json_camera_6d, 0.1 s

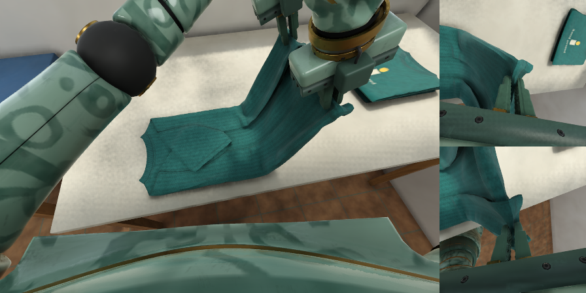R 196 -84 307, 43 36 83, 88 -36 -30, 8. L 157 -250 395, 43 34 84, 88 -35 -32, 8. Base. Camera 1311, 0 -47 -89
{"right": {"position": [0.196, -0.084, 0.307], "rotation": [-0.189, -0.863, 0.468, 0.884, -0.357, -0.303], "gripper": 0.008}, "left": {"position": [0.157, -0.250, 0.395], "rotation": [-0.186, -0.874, 0.449, 0.882, -0.350, -0.316], "gripper": 0.008}, "base": [0.000, 0.000, 0.000]}

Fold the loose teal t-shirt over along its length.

{"right": {"position": [0.192, -0.083, 0.306], "rotation": [-0.189, -0.864, 0.466, 0.889, -0.352, -0.292], "gripper": 0.005}, "left": {"position": [0.154, -0.250, 0.393], "rotation": [-0.186, -0.875, 0.447, 0.889, -0.343, -0.302], "gripper": 0.005}, "base": [0.000, 0.000, 0.000]}
